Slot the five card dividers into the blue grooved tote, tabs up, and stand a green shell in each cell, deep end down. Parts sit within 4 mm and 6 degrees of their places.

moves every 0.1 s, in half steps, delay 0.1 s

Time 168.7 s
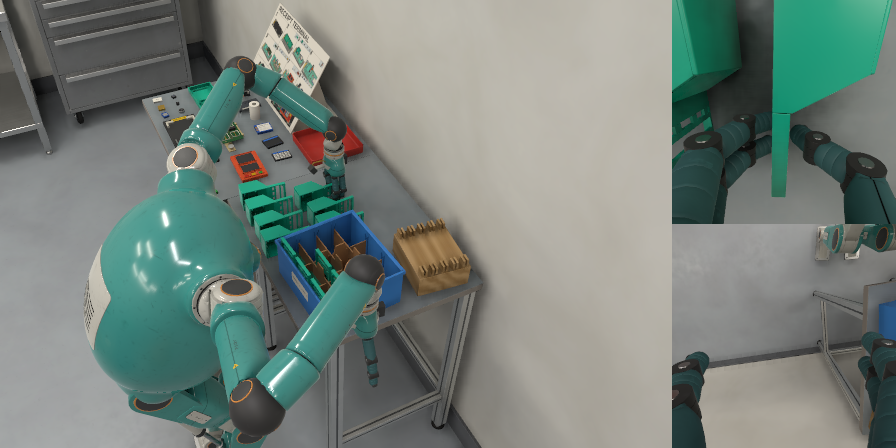C544 R513789459500600501466499594126t500425646i512574647m488574647e468748401 L500846643501600500457500590009t500513645i512487647m488487647e436751657

Lt500495500i500505500m500502500
Lt500501500i500505500m500500499
Lt500499499i500500499m500502499
Li500499499
L500496500t500498499
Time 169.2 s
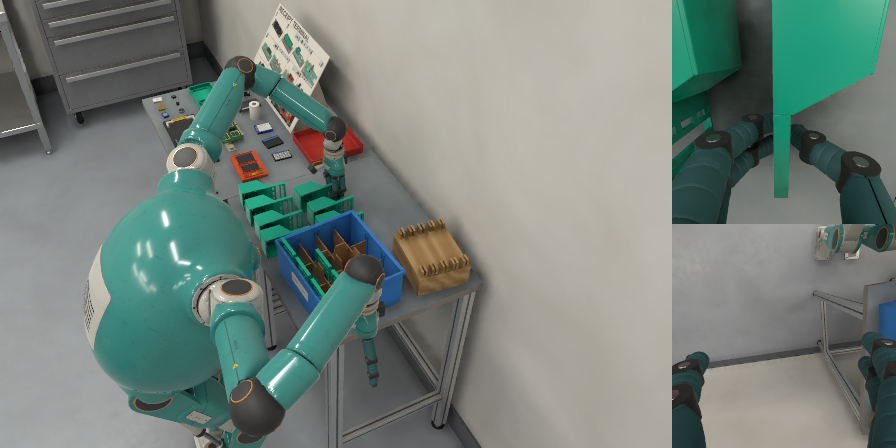C544 R513789459500600501466499594126t500425646i512574647m488574647e468748401 L500846643501600500457500590002t500511646i512493647m488490647e436751657

L501488498m500501500
L501470498m500501500
L500452500
L500440500
L498432499501500503500
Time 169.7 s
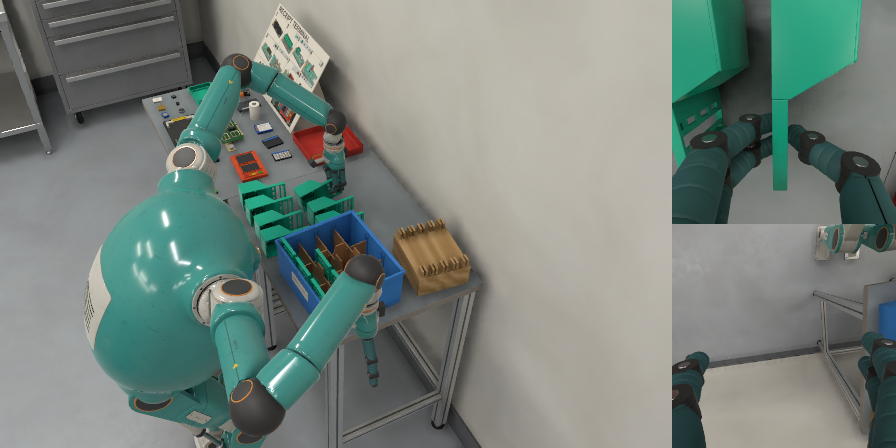C544 R513789459500600501466499594126t500425646i512574647m488574647e468748401 L500838643501600500457500590001t500510645i512491646m488491646e433749658

L495430497503500504500e485474495
L489430495509500504500e486472493
L483432489513500506500e488472492
L481434488513502506500e491474491
L484446492511502505500
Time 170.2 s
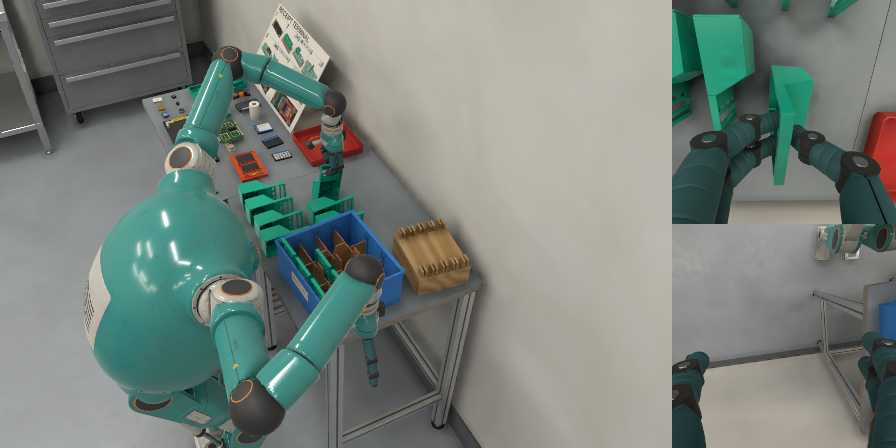C544 R513789459500600501466499594126t500425646i512574647m488574647e468748401 L497819641497600507457493590001t500509645i512491646m488491646e429743656

L489464495506500505500i500501500
L496480498
L500492500502500501500
hold
hold
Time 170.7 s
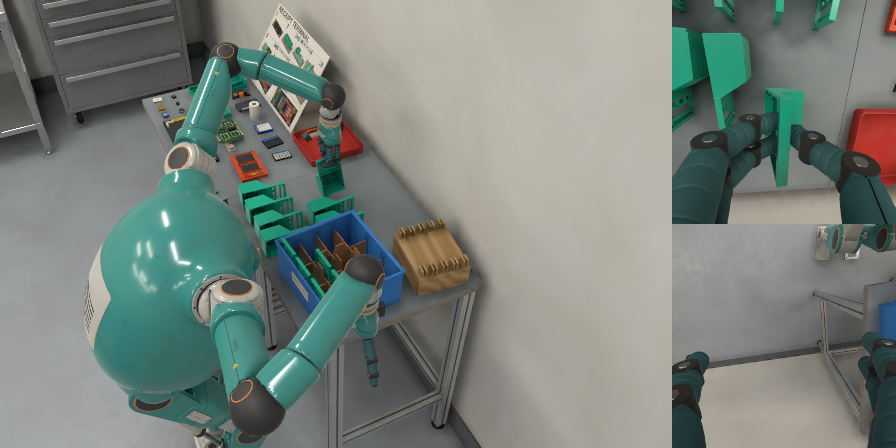C544 R513789459500600501466499594126t500425646i512574647m488574647e468748401 L496812641495599511457488590002t500510645i512491646m488491647e427740655

L500486500t500498499i500502499m500502499
L501468498t500494498i500504499m500504498
L500440491497504501500
L498416481497512501500i500504499
L497410461493524501500t500495498m500504499
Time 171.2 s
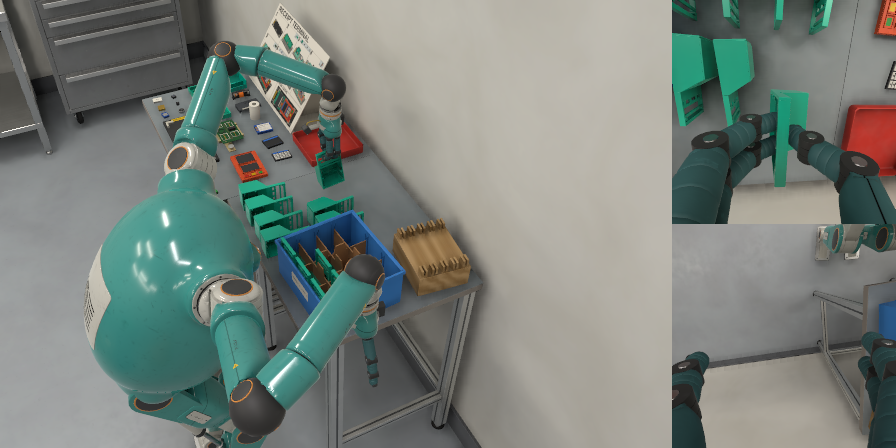C544 R513789459500600501466499594126t500425646i512574647m488574647e468748401 L495803639495599510459489591000t500508645i512492647m488492646e427738655

L496416437488538501500i500505498
L495444412485552504500t500494498m500505499
L494472396483562507500t500495498
L495490390482566509500t500494497m500505498
L493496389484568510500t500493497i500506498
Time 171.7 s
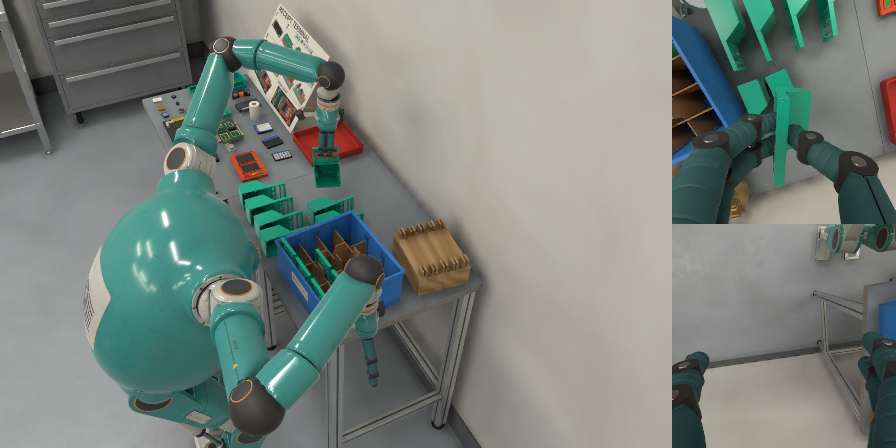C544 R513789459500600501466499594126t500425646i512574647m488574647e468748401 L494787618494600501503499600000t500508645i512492646m488492647e429733651

L494500387485568512500t500492496i500506497m500506497e557484466
L494500387485566512500e566482457
L496498388486566515500t500493497e573486449
L495498390489566517500t500495498i500505498m500505498e580490439
L495502399492560516500i500504498m500504498e577494436
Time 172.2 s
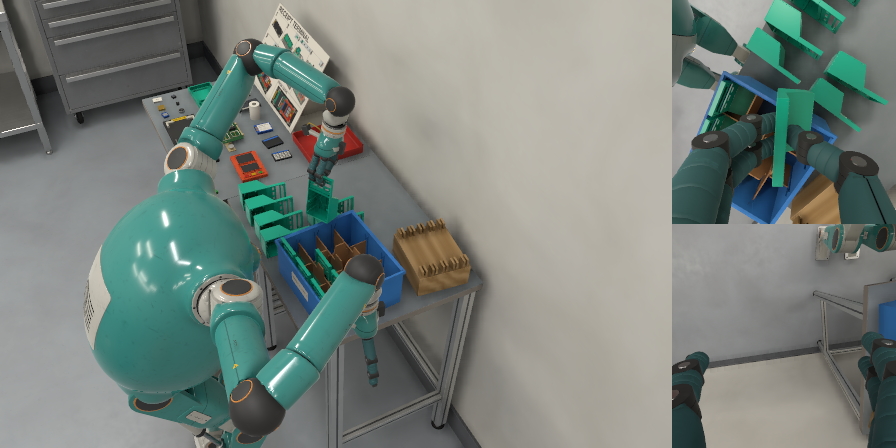C544 R513789459500600501466499594126t500425646i512574647m488574647e468748400 L492787587480598497560515578000t500508645i512492646m488492646e446729641

L498500411494552513500e565494437
L498502436496536509500i500504499
L497504462497522505500
L499504484498510504500
L500504496
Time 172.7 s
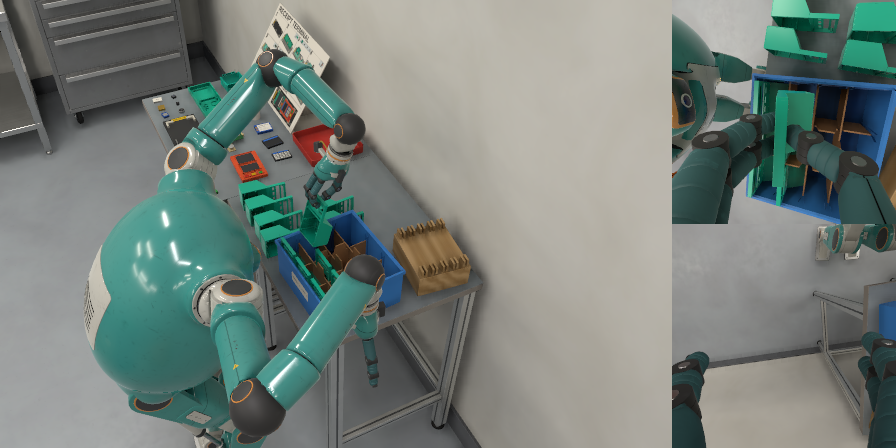C544 R513789459500600501466499594126t500425646i512574647m488574647e468748401 L491788569470595504583524551000t500508645i512492647m488492646e461728627

hold
hold
L500500500503500499500
L500500500505502498500
L500498500512504499500
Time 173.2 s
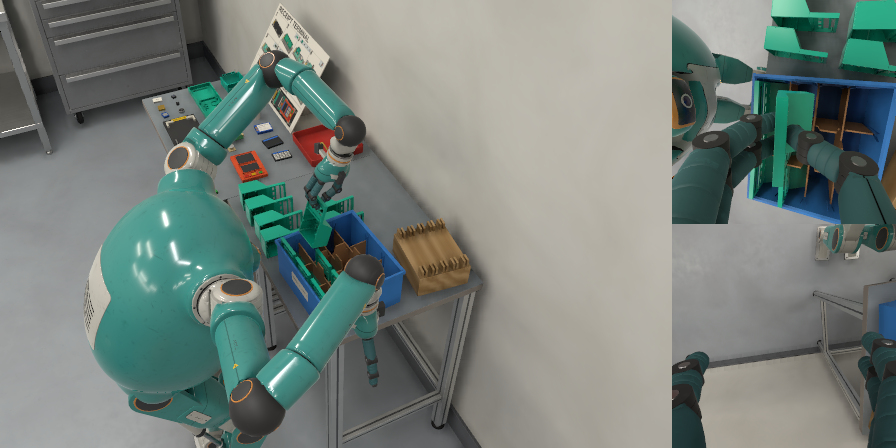C544 R513789459500600501466499594126t500425646i512574647m488574647e468748401 L491788569470595505583523551000t500508645i512492647m488492646e462729626

L500498500514504498500
L500498500512502499500
L500500500509502500500
hold
hold
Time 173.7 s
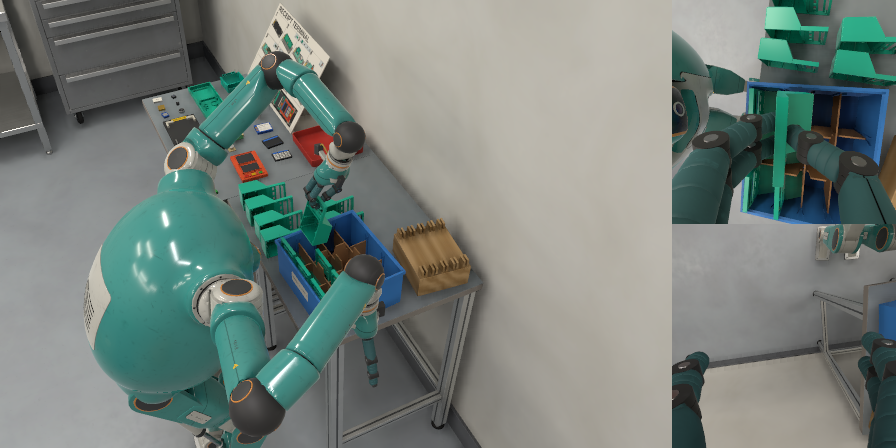C544 R513789459500600501466499594126t500425646i512574647m488574647e468748401 L491788569471595515584518551000t500508645i512492647m488492646e464727622

Lt500495498i500505498m500504499
hold
hold
L500510500
L499522502502500501500
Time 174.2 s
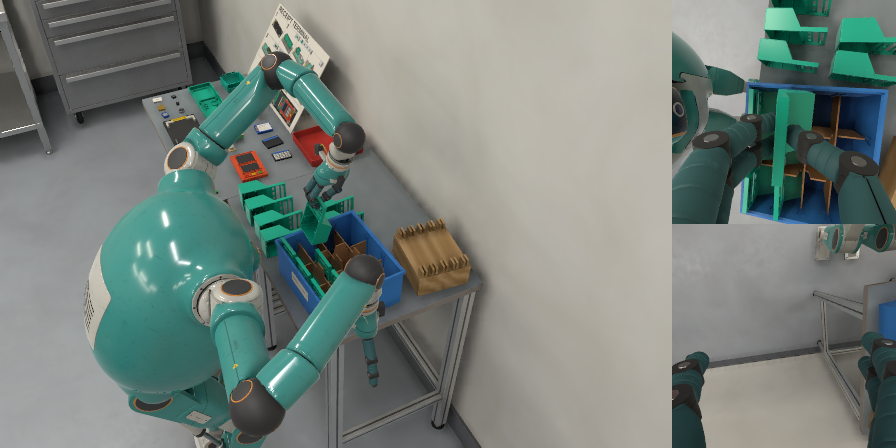C544 R513789459500600501466499594126t500425646i512574647m488574647e468748401 L491788569471595515584518551000t500508645i512492647m488492647e464727622

L499530502
L500530500e507508499
L504522496e507504495
L504512491e506502492
L503512495498500499500
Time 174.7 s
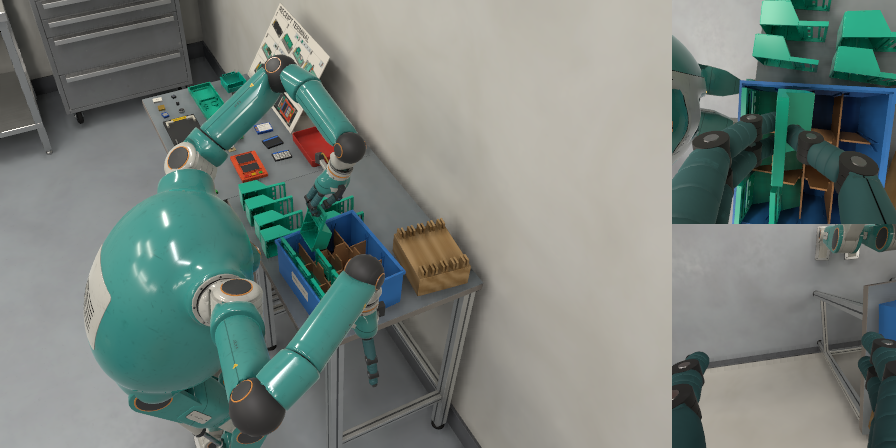C544 R513789459500600501466499594126t500425646i512574647m488574647e468748400 L491795569471594516584518551000t500508645i512492647m488492647e466729622

L499514502496500498500
L496518509493500496500
L494524513491500496500
L493522514489500495500
L494518513491500496500
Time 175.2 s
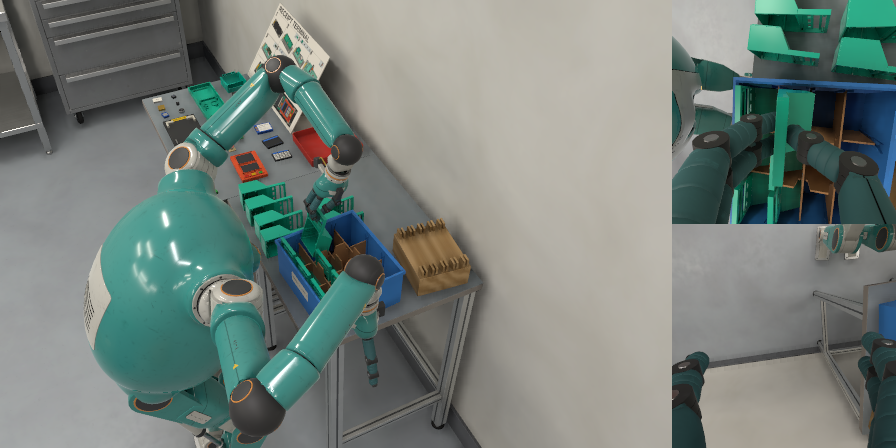C544 R513789459500600501466499594126t500425646i512574647m488574647e468748401 L490800570473596511585518550000t500508645i512492647m488492647e465731625

L499512511496500496500
L503508508
L496510500504500493500
L486518493507500486500e492482494
L477528488510500480500
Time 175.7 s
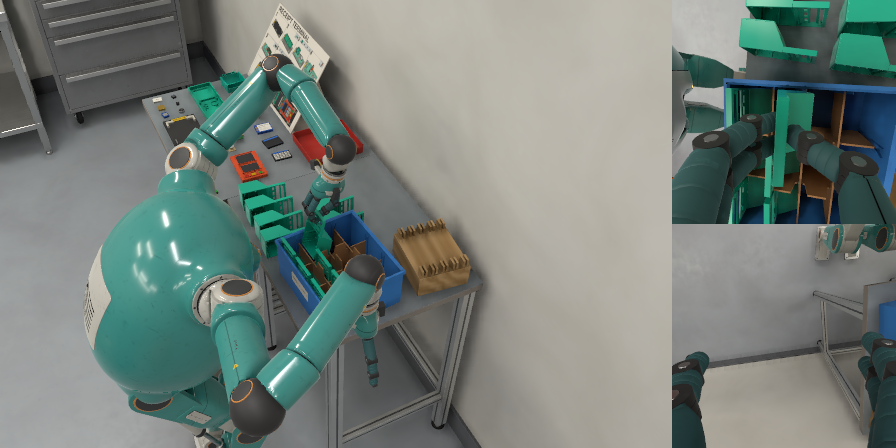C544 R513789459500600501466499594126t500425646i512574647m488574647e468748401 L489803572479597509586514549000t500508645i512492647m488492647e463733629

L473538487513500479500i500506497
L475548487512500481500
L480552490509500482500
L489550495505500489500i500505498
L496546498t500494498m500505498e518512487
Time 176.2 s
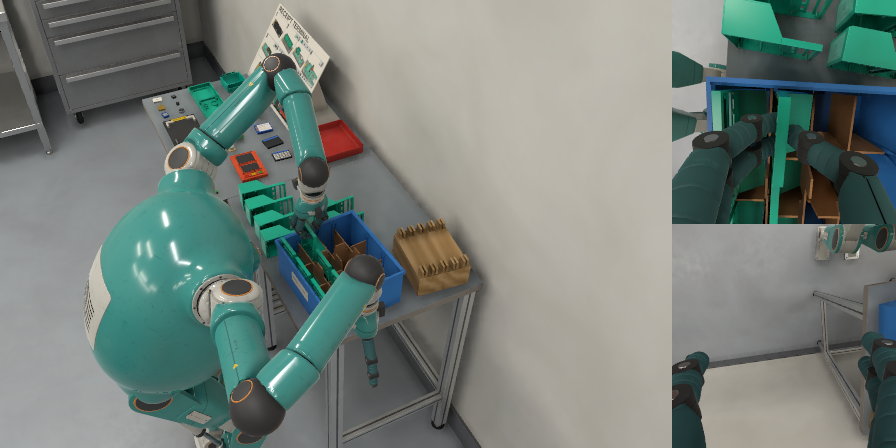C544 R513789459500600501466499594126t500425646i512574647m488574647e468748401 L484815569496598518587495549000t500508645i512493646m488492647e464730625

L500536500t500495498m500504498
L500526500
L500514500
L500508500
hold
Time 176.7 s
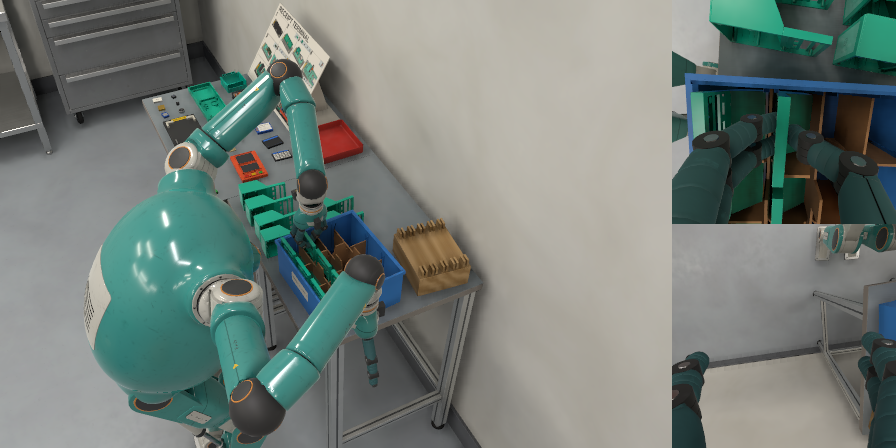C544 R513789459500600501466499594126t500425646i512574647m488574647e468748401 L484823569496598519587494550000t500508645i512493646m488492646e468733624

hold
Lt500494497i500506497m500505498
Lt500493497
Lt500495498i500505498
Lt500498500i500502500m500502500
Lt500501500i500499500m500499500
Lt500502500i500498500m500498500
Lt500504500i500496500m500496500
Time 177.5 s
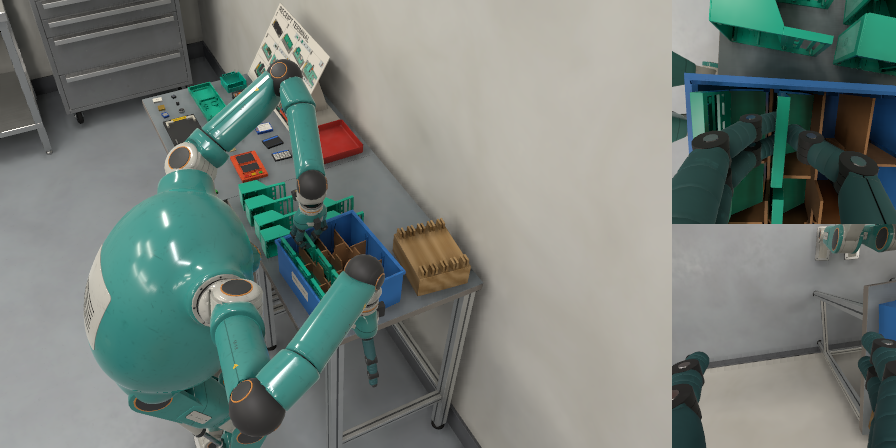C544 R513789459500600501466499594126t500425646i512574647m488574647e468748401 L484823569496598519587494549001t500509645i512492646m488491647e468733624

Lt500505500i500495500m500495500
Lt500508500i500492500m500493500
Lt500507500m500494500
hold
hold
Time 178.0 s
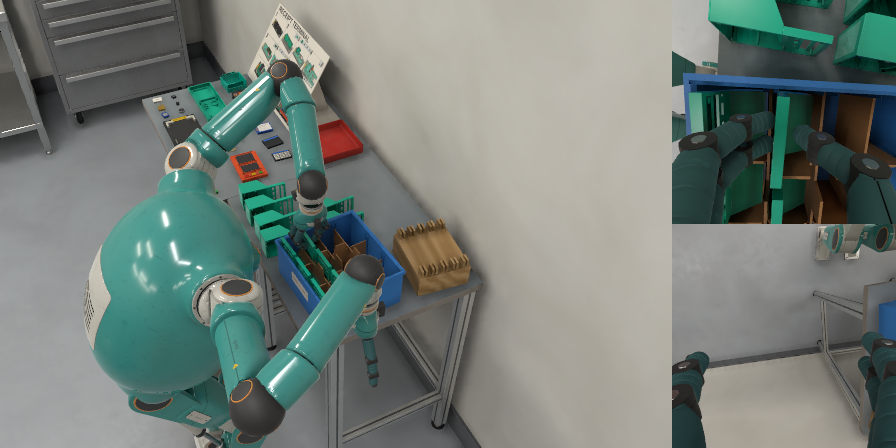C544 R513789459500600501466499594126t500425646i512574647m488574647e468748401 L484823569496598519587494549017t500517645i512484646m488484646e468733624

hold
L498496499
L498492499
L496478498
L495464497
L494452499500498500500
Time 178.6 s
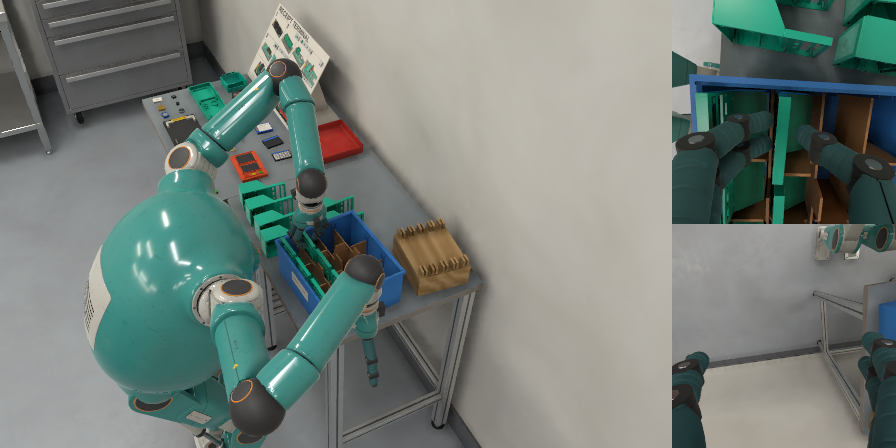C544 R513789459500600501466499594126t500425646i512574647m488574647e468748401 L483821568496598519587494549019t500519645i512483646m488482647e467732624

L496446503500494500500
L506458519498484499500e469480518
L518476540498468499500
L531490567496450498500
L540500585493436496500
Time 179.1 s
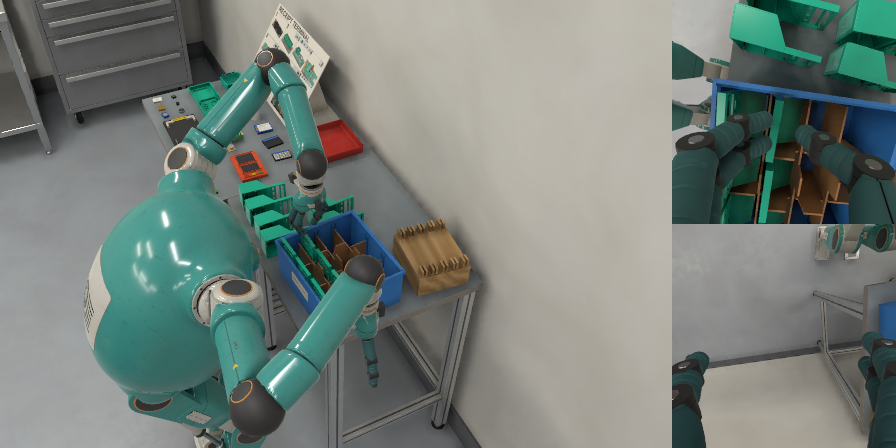C544 R513789459500600501466499594126t500425646i512574647m488574647e468748401 L484810572495598517579494560019t500519645i512482646m488482647e459728628

L545512594493430496500e454524560
L546524595496428496500e460524549
L547548593496428494500e469530543
L545568592497428492500
L545570594498428490500
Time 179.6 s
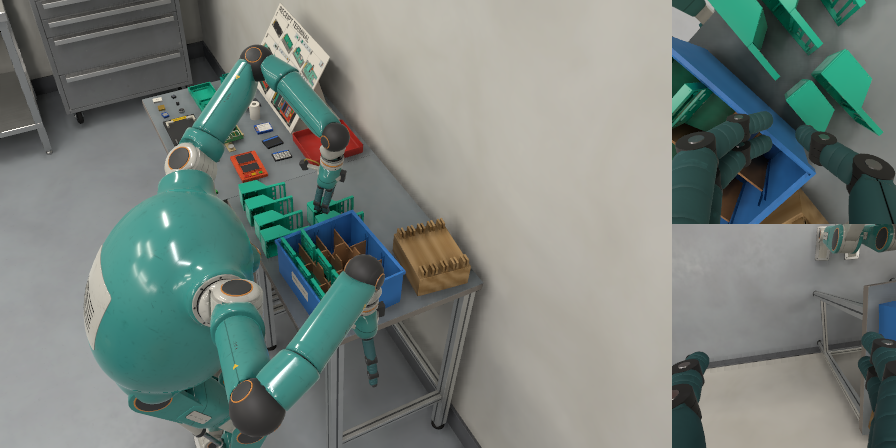C544 R513789459500600501466499594126t500425646i512574647m488574647e468748401 L496815597491599505527497596019t500519645i512482646m488482647e449735643

L545562594500428491500
L543540589502432492500
L538520580502438492500e487512513
L528506559501454494500e490502506
L517500538502472496500
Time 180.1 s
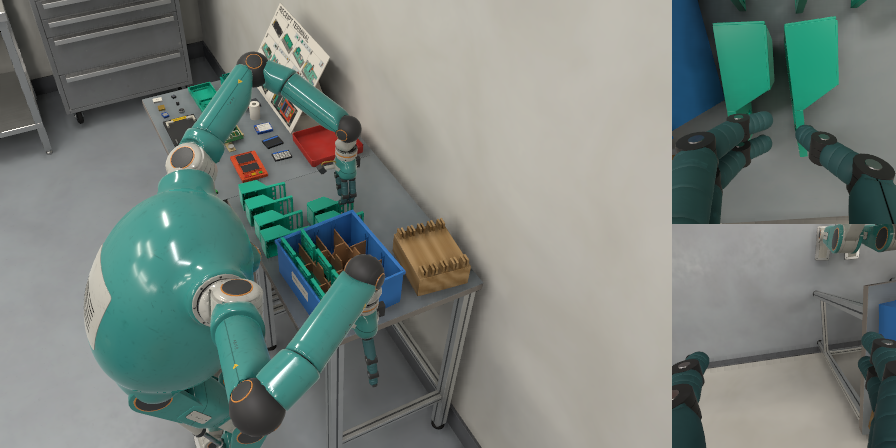C544 R513789459500600501466499594126t500425646i512574647m488574647e468748400 L508828621498600500463499593019t500519645i512482646m488482647e445744650

L509500518502486496500
L504500504501496498500
hold
hold
L498518499
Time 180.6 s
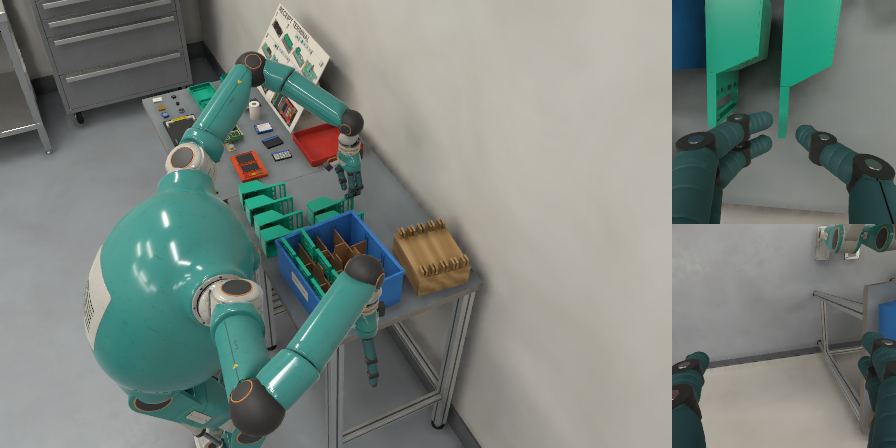C544 R513789459500600501466499594126t500425646i512574647m488574647e468748401 L511828626500600500451500587019t500519645i512482646m488482647e444744651

L498536499
L498554499
L501560498
L498556499e516520499
L499542502e510510498
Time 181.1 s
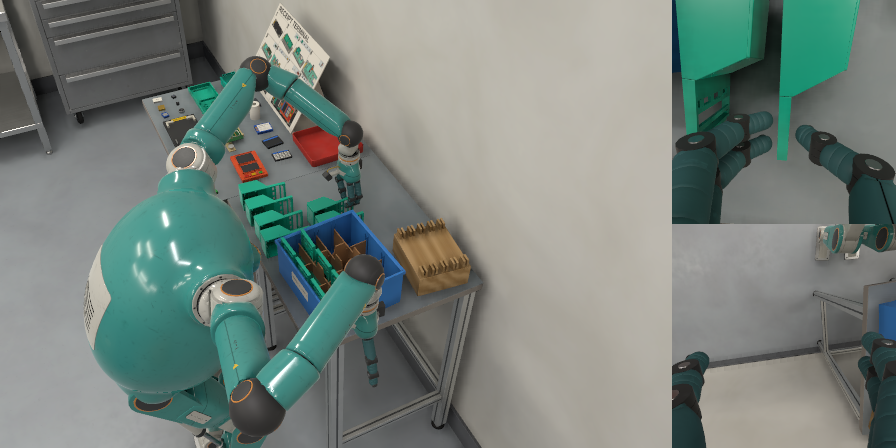C544 R513789459500600501466499594126t500425646i512574647m488574647e468748401 L510838626500600500452500587019t500519645i512482646m488482647e447748651

L498528504
L498518504
L499508502
hold
hold
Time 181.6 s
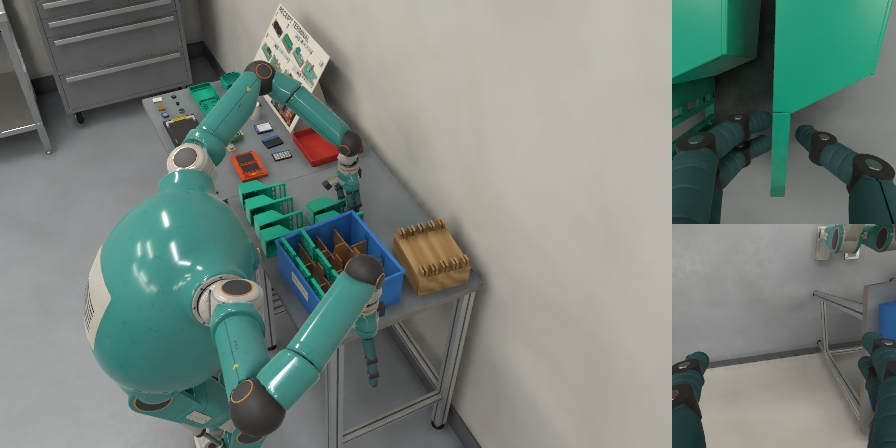C544 R513789459500600501466499594126t500425646i512574647m488574647e468748401 L510846627500600500452500588019t500519645i512482646m488482647e449751651

Lt500496500i500504500m500504500
Lt500495500m500505500
Lt500495500i500504500m500505500
Lt500495500i500505500m500505500
Lt500495500m500505500
Lt500495500i500505500m500505500
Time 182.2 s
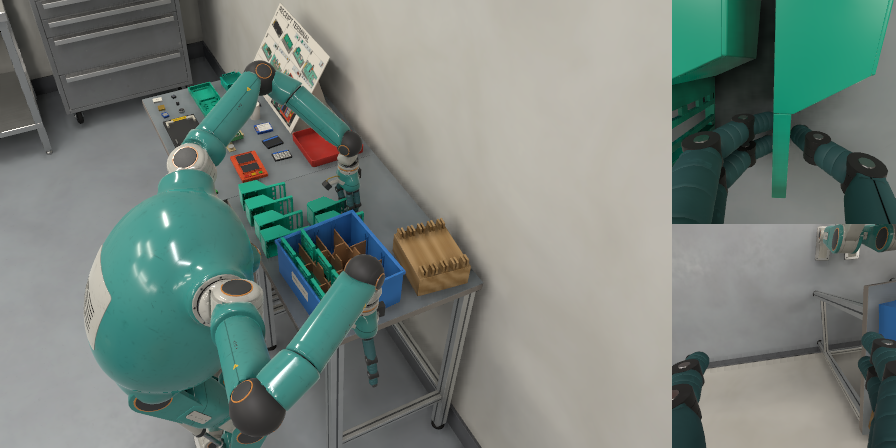C544 R513789459500600501466499594126t500425646i512574647m488574647e468748401 L510846626500600500452500588009t500513645i512487646m488487647e449751651

Lt500495500i500505500m500505500
Lt500501500i500505500m500500499
Lt500501500i500505500
Lt500498499i500500499m500502499
L500498500
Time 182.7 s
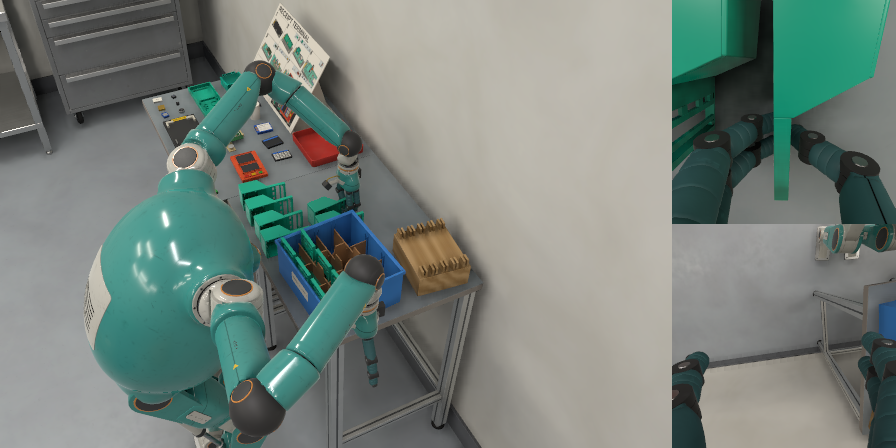C544 R513789459500600501466499594126t500425646i512574647m488574647e468748401 L510846627500600500452500588001t500511646i512493647m488491646e449751651

L500492500
L500480500
L500460500
L501444498i500501500
L499434497
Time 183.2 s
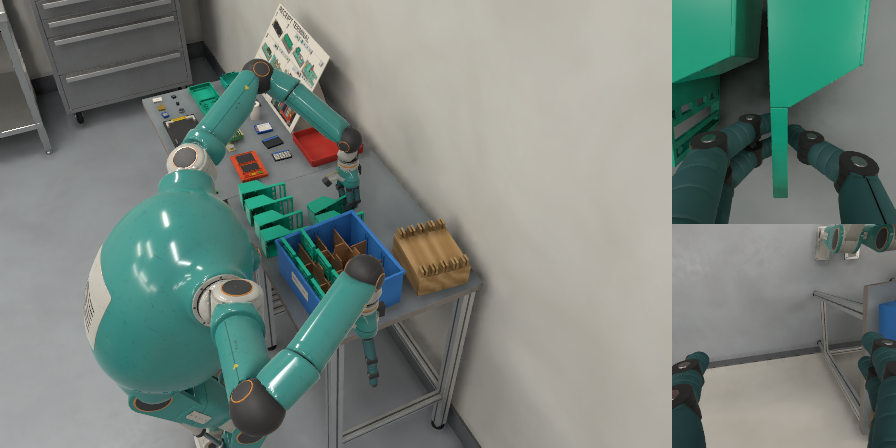C544 R513789459500600501466499594126t500425646i512574647m488574647e468748401 L510841627500600500452500588000t500509645i512491646m488492646e447749651

L496432498502500501500e481470497
L492430494505500503500e487464491
L488430489508500506500e490464488
L483432489512500508500
L483440489512502508500
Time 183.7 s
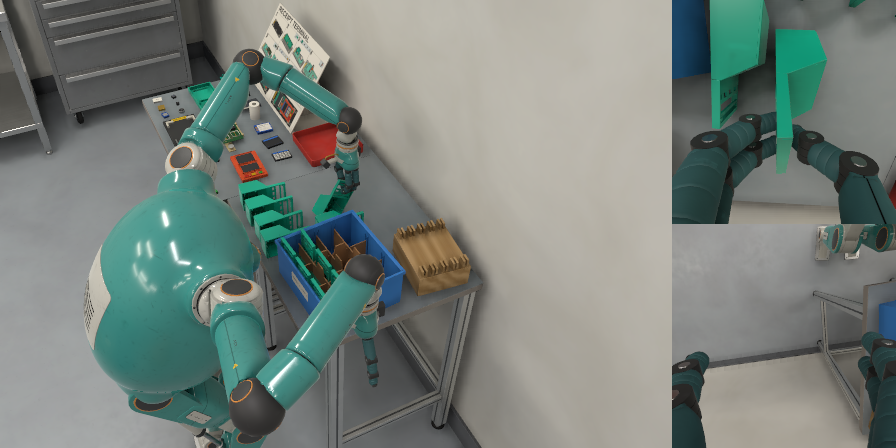C544 R513789459500600501466499594126t500425646i512574647m488574647e468748401 L508822625498600504451496587000t500509645i512491646m488492646e443741650

L488456492509502504500
L494472495505500503500
L496486498
hold
hold
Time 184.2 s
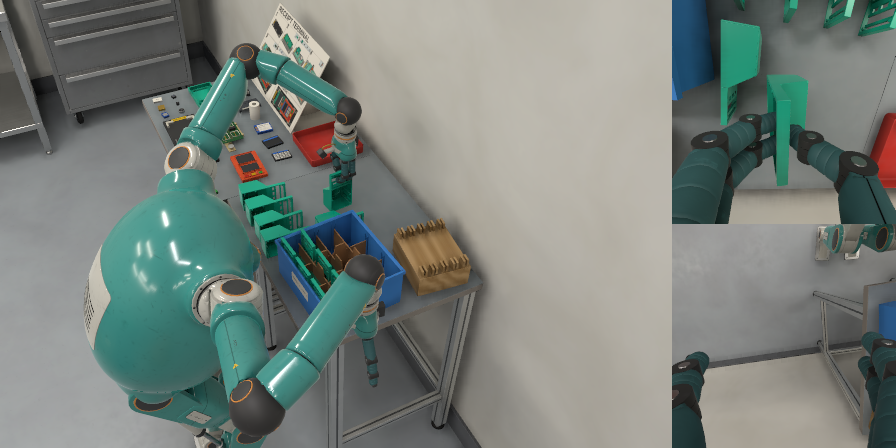C544 R513789459500600501466499594126t500425646i512574647m488574647e468748401 L505812624495599511452488587000t500508645i512492646m488492646e442736648

hold
L500488500t500496499i500502499m500503499
L501470498
L502442496500504500500i500503499e491478491
L501422489498510499500t500496498i500504499m500503499e488472489
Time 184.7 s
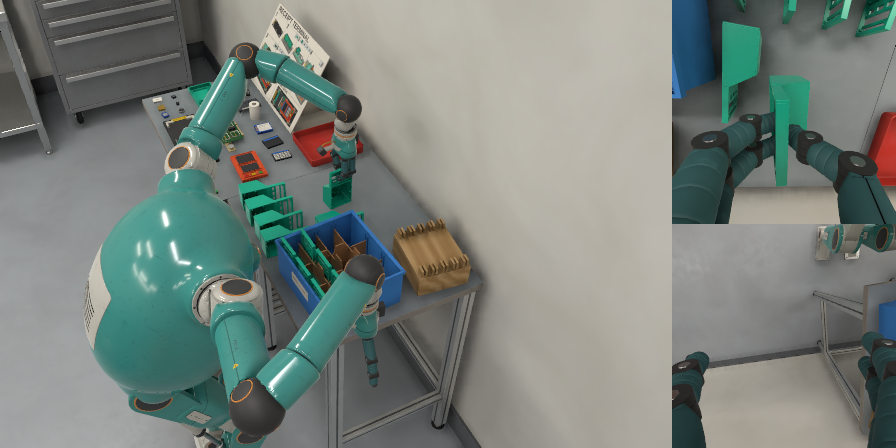C544 R513789459500600501466499594126t500425646i512574647m488574647e468748401 L505809624495599511452488587000t500507645i512492646m488493646e441735648

L502414474496522496500t500495498m500504499e486472488
L504422457494534495500
L504446439490548493500
L504472426487558491500i500504499
L504490421485562490500
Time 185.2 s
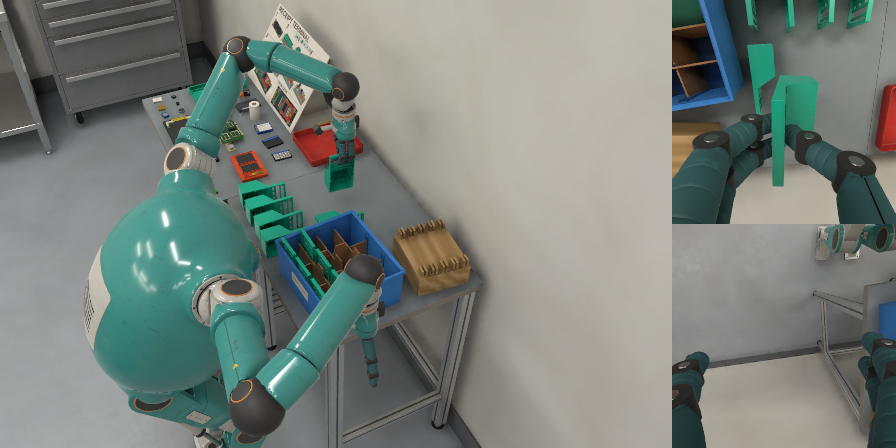C544 R513789459500600501466499594126t500425646i512574647m488574647e468748401 L506789614501600507475494597000t500506645i512493646m488494646e439729645

L507498419484564492500e515500492
L507500419483564494500e523502489
L507498419482564495500e528506489
L506500420480566499500e537510485
L509500420481566502500e547512479
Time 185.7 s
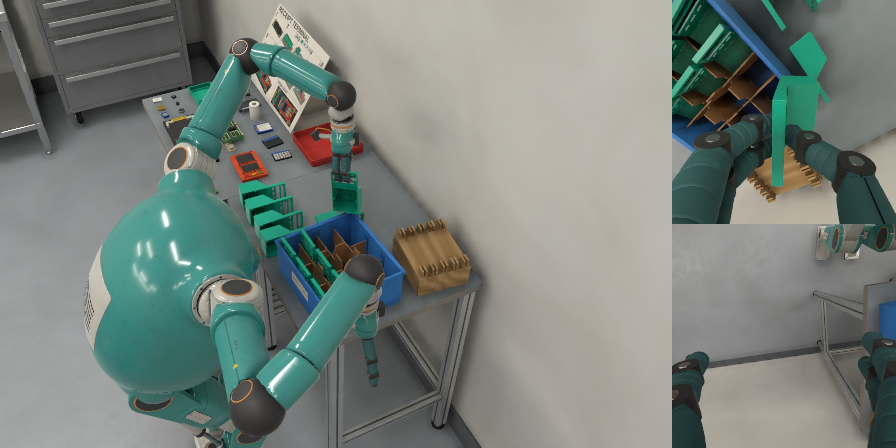C544 R513789459500600501466499594126t500425646i512574647m488574647e468748401 L508788592506599490534507594000t500507645i512493646m488494646e444730643

L509500420483564503500e554514473
L509498420483562503500e556516468
L507500428484556505500e556518465
L505502440486548506500e551518465
L505502458491534504500
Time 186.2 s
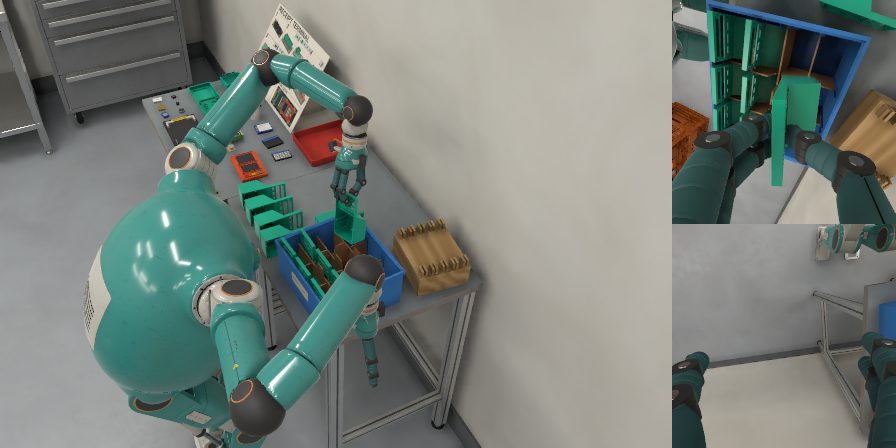C544 R513789459500600501466499594126t500425646i512574647m488574647e468748401 L509788570492597476579521557000t500507645i512494646m488494646e458734635

L504504475495520502500
L501504489497510501500
hold
L500502500
hold
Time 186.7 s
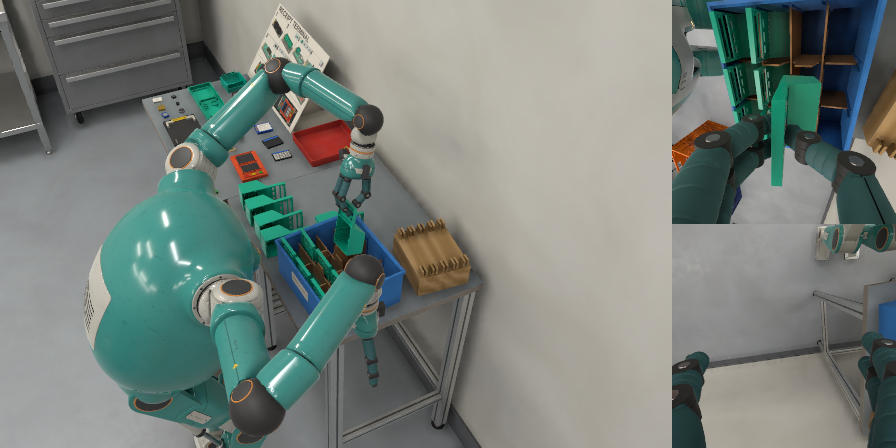C544 R513789459500600501466499594126t500425646i512574647m488574647e468748401 L510789563484595474588526541000t500507645i512494646m488494646e464736631

hold
hold
L497512501501496498500
L496524500504494497500
L497530501
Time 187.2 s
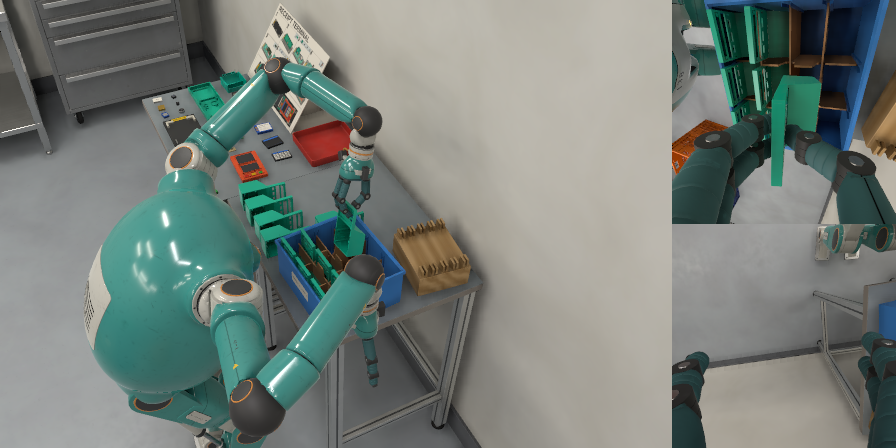C544 R513789459500600501466499594126t500425646i512574647m488574647e468748401 L510791563486595474587525542000t500507645i512494646m488494646e464736631

L499530502
L503522508
L503512513
L498510499509498496500e497486492
L493514483518498491500
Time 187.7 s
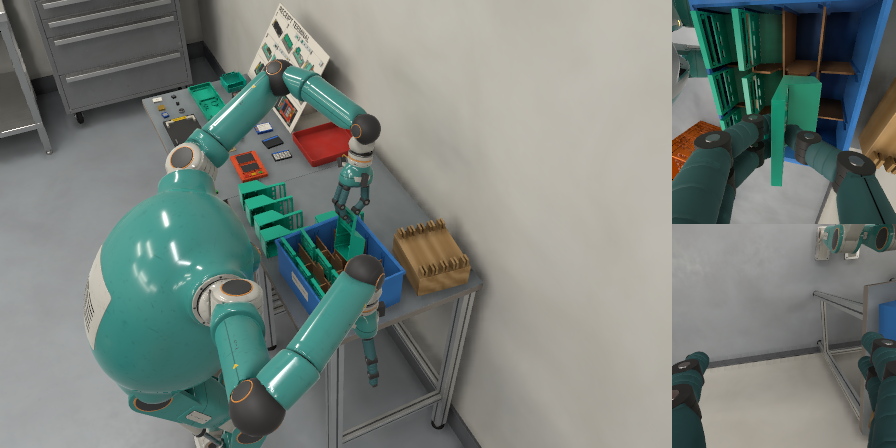C544 R513789459500600501466499594126t500425646i512574647m488574647e468748401 L510797565487596475587524544000t500507645i512494646m488494646e464739633

L488522470524498488500m500505498
L486536466526498488500m500504498
L489550472522498491500
L494558481516500495500e525500463
L498562490e522512478
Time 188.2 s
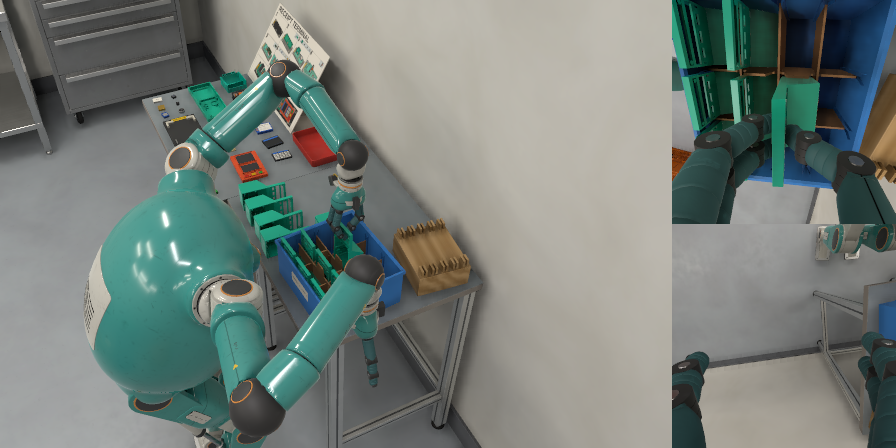C544 R513789459500600501466499594126t500425646i512574647m488574647e468748401 L507807558496600495587506548000t500507645i512494646m488494646e468734624

L501558498502500501500e518520491
L502554501
L502546501
L500534500
L500524500
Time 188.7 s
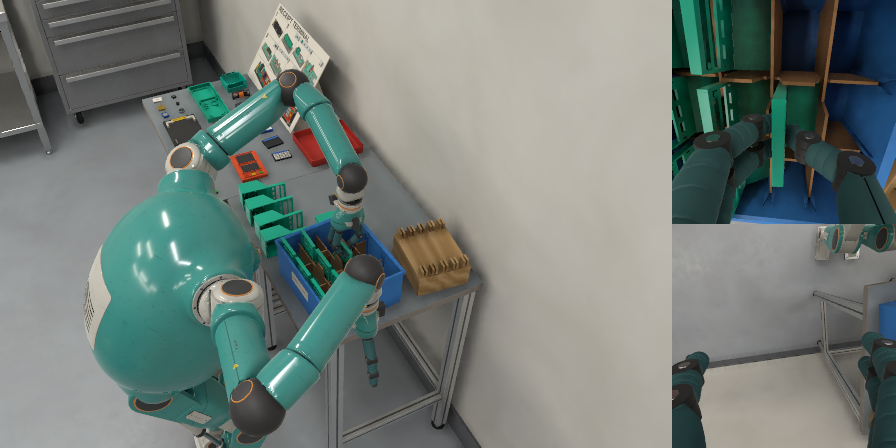C544 R513789459500600501466499594126t500425646i512574647m488574647e468748401 L507821558496600497588505548000t500507645i512494646m488494646e473739621

L500516500
L500508500
L500504500
hold
hold
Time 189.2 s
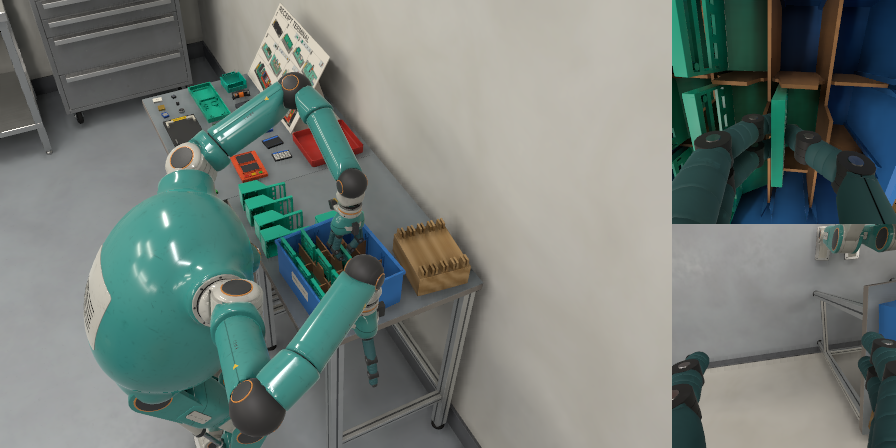C544 R513789459500600501466499594126t500425646i512574647m488574647e468748401 L507824558496600497588505548000t500506645i512494646m488494646e474741621

L501500503t500497499m500503499
L503500504t500499500i500501500m500501500
Lt500501500i500499500m500499500
L504502502t500502500i500498500m500498500
L498502499t500504500i500497500m500497500
